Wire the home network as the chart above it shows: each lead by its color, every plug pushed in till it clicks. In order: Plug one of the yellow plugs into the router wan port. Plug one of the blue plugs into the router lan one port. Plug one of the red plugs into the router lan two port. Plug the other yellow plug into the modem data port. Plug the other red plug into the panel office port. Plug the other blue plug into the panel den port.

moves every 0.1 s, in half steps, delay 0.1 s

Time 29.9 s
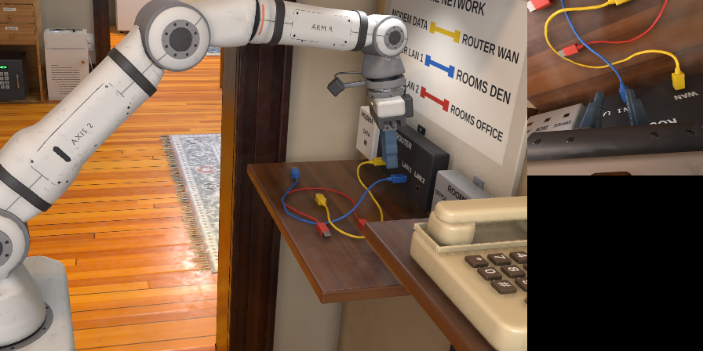C522 R559603526518598496507503600030e465540485

R488506479500536492500
R487506481500536492500
R487506481500536492500
R488506479498536491500
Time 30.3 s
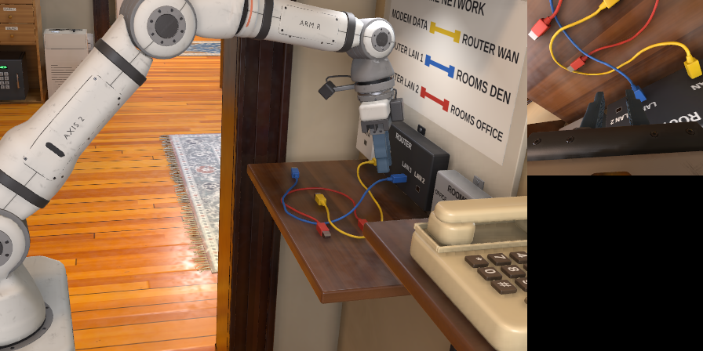C522 R556604521523597490534502594030e460536484

R488508479497536493500
R488506479497534493500
R488506479495534493500
R488506479495536493500
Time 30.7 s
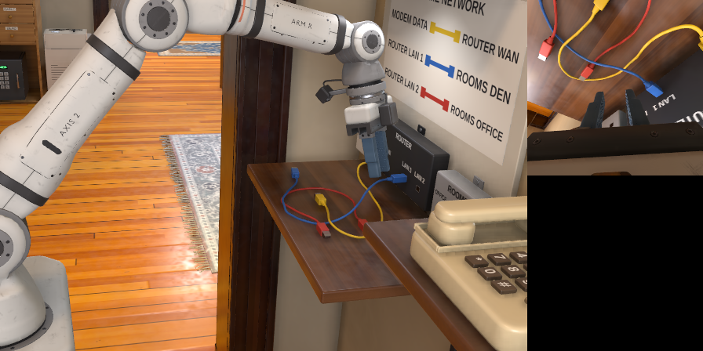C522 R553605517524595481558501582030e458534484

R488508479495536493500
R488508479495536493500
R487506481495536495500
R487506481495536495500
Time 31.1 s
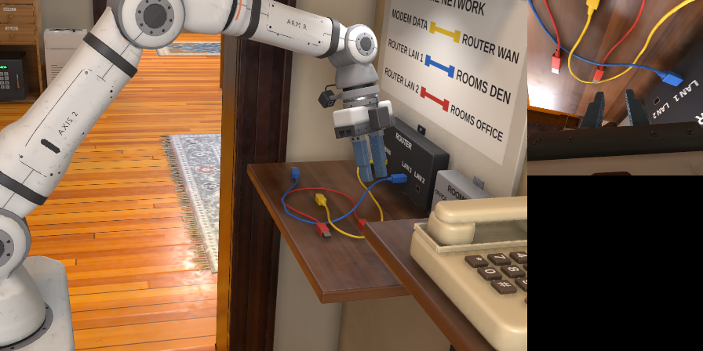C522 R551606513522593471578501562030e457534485

R488508479493534495500
R488512479493534495500
R489518482493536497500
R493528482494534497500
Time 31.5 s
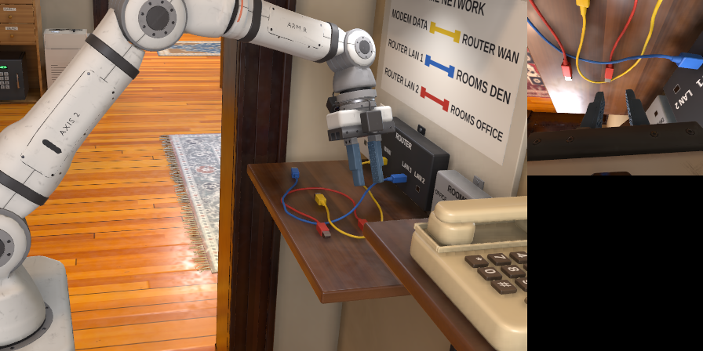C522 R548608510517591461592500540030e459536487

R497534485494528497500
R498530489496518499500
R501520494498510500500
R501512496500506500500
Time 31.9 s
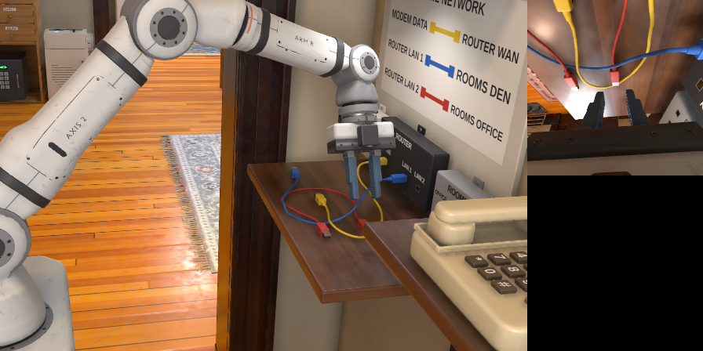C522 R547614507511589456597500522030e462539488

R500506498500502500500
hold
hold
R500510498
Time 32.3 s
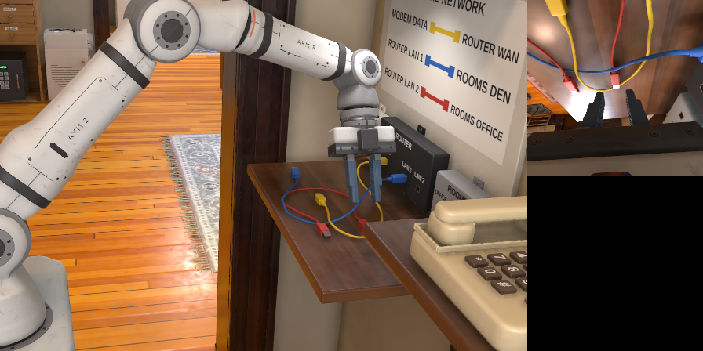C522 R547615507510589455598499521030e463539488

R500520498500498500500
R500532500
R500538502500498500500
R500536500
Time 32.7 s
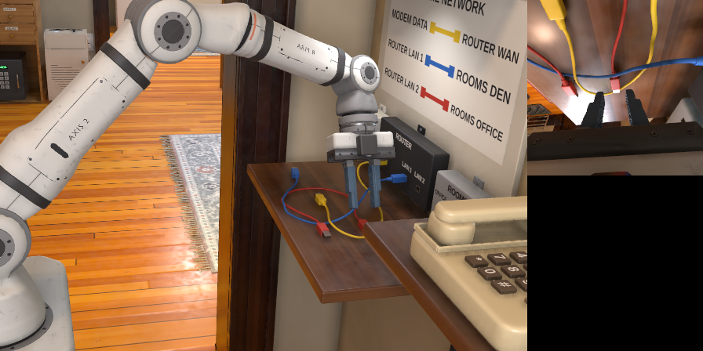C522 R547619507510589455598500522030e463540489

R501530496
R501522496
R503516496500498500500
R501510496
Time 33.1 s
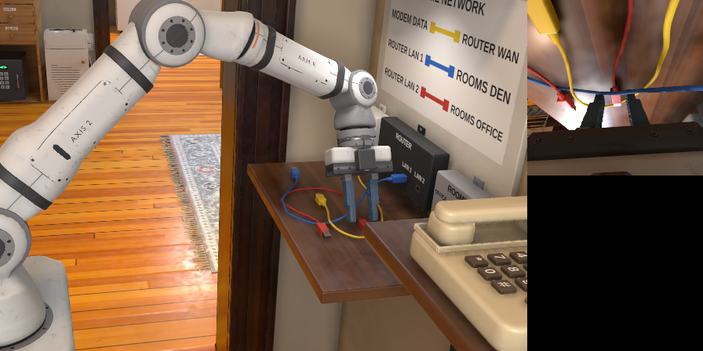C522 R547625507511589455598500522030e464541490

hold
hold
R500502498502500500470
hold
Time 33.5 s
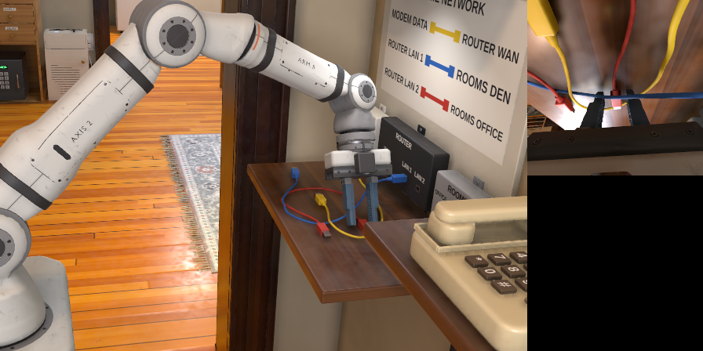C522 R547625507511589455597500523030e464541489

hold
hold
hold
hold
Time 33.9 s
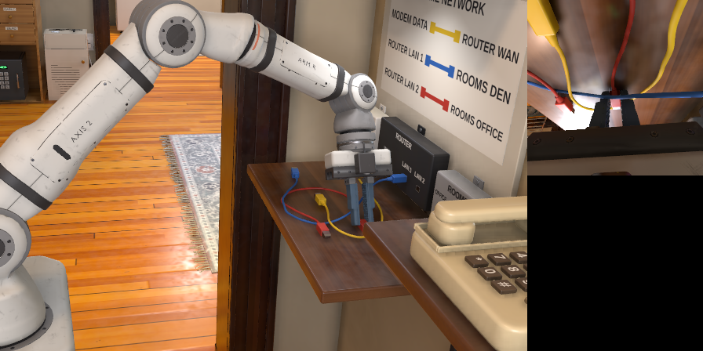C522 R547625507511589456597500523014e464541489

hold
hold
R500488498
R502472498
R502454500500492500500
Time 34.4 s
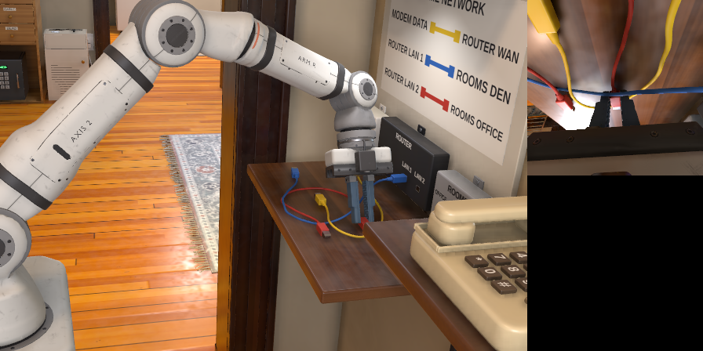C522 R547622507511589456597500523014e464541489

R504446501500480502500
R506458503498470502500
R509482504498466500500
R511496506500462500500
